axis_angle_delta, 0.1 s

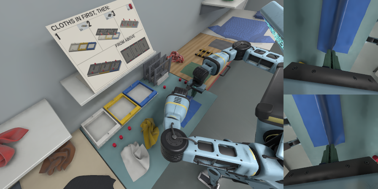R 475 -61 67, -1 0 -100, 100 0 -1, 2. L 478 158 67, -1 1 -100, -100 0 1, 2. Base. Camera 282 596 821, 50 -42 -76, -71 -69 -9

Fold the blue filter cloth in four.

right position: -1.5 0.0 -0.8; rotation: -0.34 0.94 0.09 0.1; gripper: 0.0
left position: -1.5 0.1 -0.7; rotation: 0.01 0.88 -0.48 0.1; gripper: 0.0
base: 0.0 0.0 0.0
